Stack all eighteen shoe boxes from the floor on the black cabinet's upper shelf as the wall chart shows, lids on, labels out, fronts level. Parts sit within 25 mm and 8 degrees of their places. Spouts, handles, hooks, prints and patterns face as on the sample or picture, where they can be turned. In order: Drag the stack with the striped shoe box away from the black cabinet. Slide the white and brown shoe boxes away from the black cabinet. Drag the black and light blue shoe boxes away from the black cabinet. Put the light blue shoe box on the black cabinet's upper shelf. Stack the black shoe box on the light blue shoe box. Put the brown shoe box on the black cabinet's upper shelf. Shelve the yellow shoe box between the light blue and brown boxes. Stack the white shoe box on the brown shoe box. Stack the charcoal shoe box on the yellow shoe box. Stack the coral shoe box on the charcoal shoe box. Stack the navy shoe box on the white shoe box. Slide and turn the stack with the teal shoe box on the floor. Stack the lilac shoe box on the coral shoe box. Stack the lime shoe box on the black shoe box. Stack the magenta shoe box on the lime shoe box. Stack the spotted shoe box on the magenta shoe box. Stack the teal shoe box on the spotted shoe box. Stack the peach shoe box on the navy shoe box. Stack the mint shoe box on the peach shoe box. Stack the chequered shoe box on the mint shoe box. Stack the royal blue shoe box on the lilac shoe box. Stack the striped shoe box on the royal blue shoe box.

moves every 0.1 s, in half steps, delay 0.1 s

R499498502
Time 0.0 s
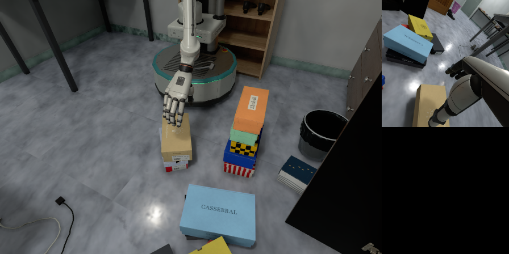C543 R486675455500600500460500409136t521485675i530648677m506649678r482650673l460647646e495531554

E493500
E474499
E446497
E415495
E387494
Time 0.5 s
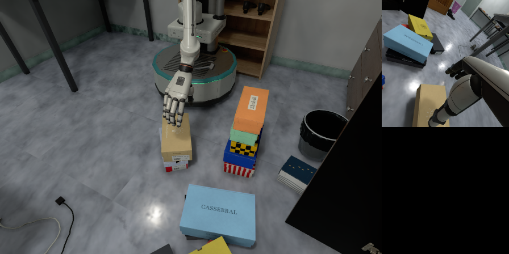C543 R486675455500600500460500409136t521485675i530648677m506649678r482650673l460647646e495531554

E364493
E348492
E340491
E340491
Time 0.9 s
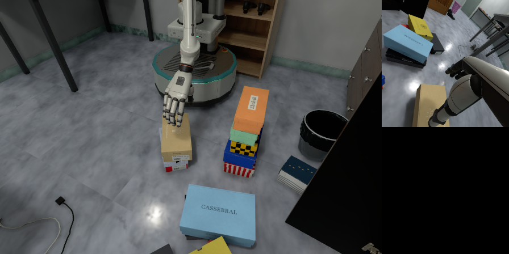C543 R486675455500600500460500409136t521485675i530648677m506649678r482650673l460647646e495531554

E348492
E365493
E389494
E418496
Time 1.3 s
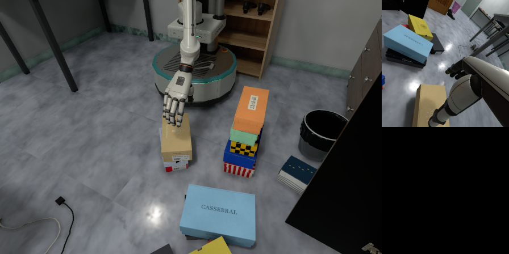C543 R486675455500600500460500409136t521485675i530648677m506649678r482650673l460647646e495531554

E451497
hold
hold
hold
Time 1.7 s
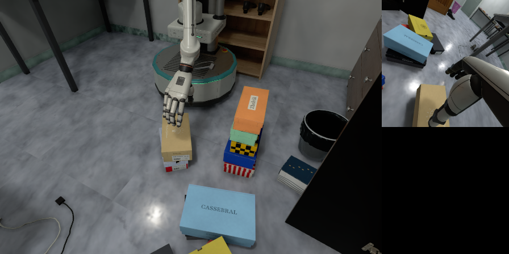C543 R486675455500600500460500409136t521485675i530648677m506649678r482650673l460647646e495531554

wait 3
E501499
E516490
E542473
E567457
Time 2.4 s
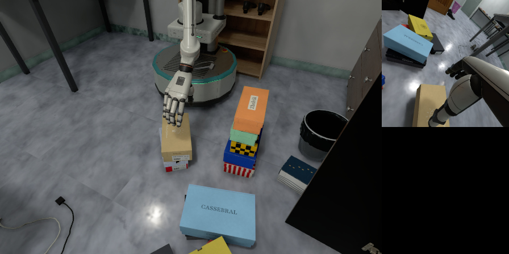C543 R486675455500600500460500409136t521485675i530648677m506649678r482650673l460647646e495531554

E575451
E560461
hold
hold
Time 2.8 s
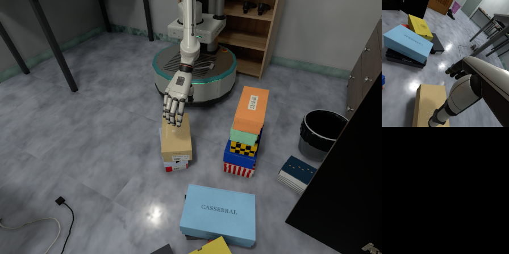C543 R486675455500600500460500409136t521485675i530648677m506649678r482650673l460647646e495531554

hold
hold
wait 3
Rt500498500i500503499m500501500
Rt500488495i500515492m500508495r500504498l500501499
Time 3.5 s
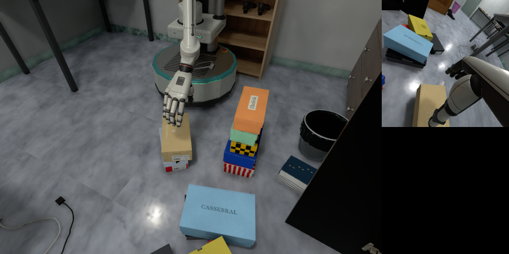C543 R486675455500600500460500409136t521485675i530648677m506649678r482650673l460647646e495531554

Rt499477488i500527483m500520487r500509494l499508495
Rt500471480i500530475m500532477r500522485l497520485
Rt501476481m500526477r500529477l496529474
Rt502486486i500510488r500521482
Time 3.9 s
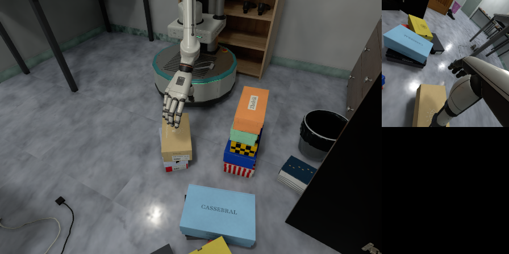C543 R486675455500600500460500409136t521461663i530673662m506670664r482661665l459656640e495531554

Rt498494493i500504494m500505493r500509490
Rt499498497r500506493l499505494
Rt499500500i500499501m500499501r500502498l499504495
R507492501499498499500t501507504i500492508m500493507r500493508l502494507
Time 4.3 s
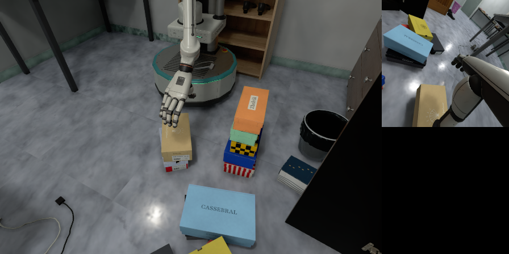C543 R486675455500600500460500409136t521447649i530684648m505685649r482682646l457674623e495531554

R520482502500494497500t501510509i500488512m500488512r500488512l503490511
R537468504501488496500t500512511i500488512m500488512r500488512l502494506
R550458504500484494500t500512510i500490509m500489510r500495505l501496504
R557452503497482495500t500505504m500495504r500495504
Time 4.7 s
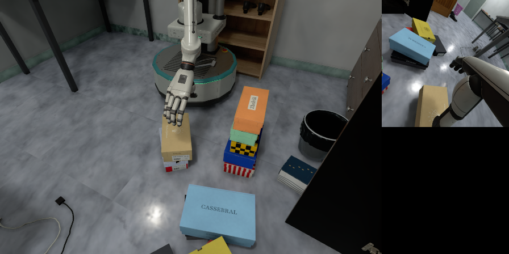C543 R491671455502600500464501407136t521457658i530673660m505674660r482673657l460666632e496529556

R561448501495480493500m500497503
R561446501494480492500t500499500
R558448501494482492500t499500500m500499501
R552450501495484493500t500501500
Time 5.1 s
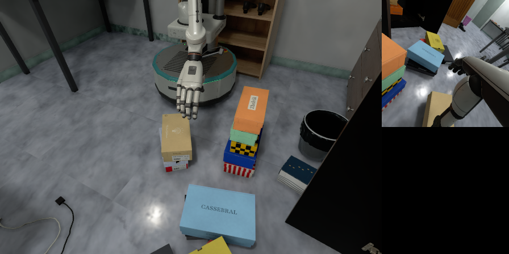C543 R504660455506600498478499402136t522463663i530667665m506668666r482668660l460664633e498522562

R544452502494486495500t500502500
R551448500493482493500t501500500i500499501m500499500
R571442496487474491500t501505503i500496502m500498501
R572440495485474492500t501501500i500501500m501500500
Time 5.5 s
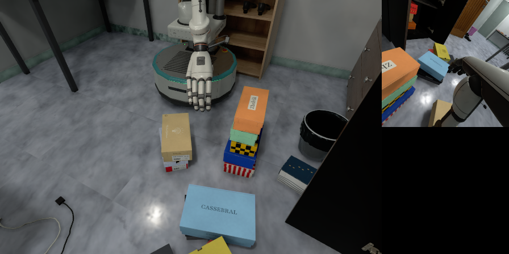C543 R515649454511599493490494401136t521465663i530666665m506667666r482668661l460664633e500517567

R555446498487482494500t500501500i500502499m500501500
R547450502487486494500i500502499
R551446500486484495500
R561442498481482497500
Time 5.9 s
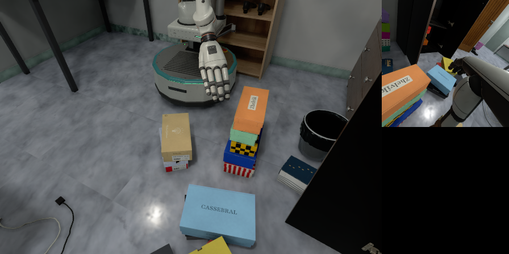C543 R529637453517598486506485401136t522466664i530667665m506667666r482668661l460664633e501513572

R566438498479480497500
R569438500476478497500
R569438500476478497500
R568444502472480499500
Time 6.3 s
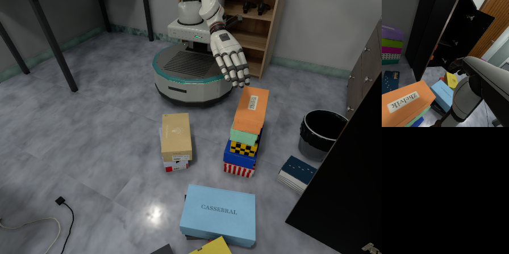C543 R544624451521594474520469407136t522466664i530667665m506667666r482668661l460664633e504510577

R564456504470484500500
R554478505472488504500
R546494506472490510500
R533516508475494513500
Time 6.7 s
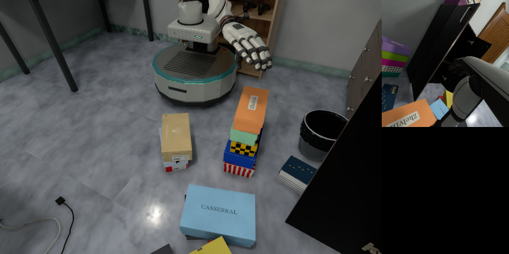C543 R558614450523587457532451419136t521466664i530667665m506667666r482668661l460664633e507508580

R519530506480498514500
R507538507487500515500
R502534507491502513500
R499522504
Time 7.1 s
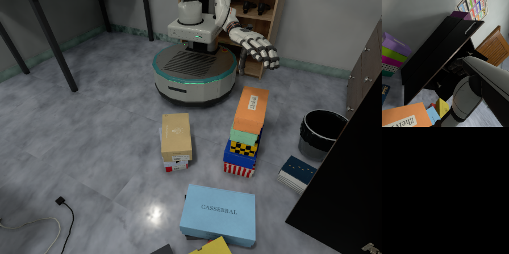C543 R562619451515581444540443428136t521466664i530667665m506667666r482668661l460664633e511511577

R500510503497500503500
hold
hold
R499498501
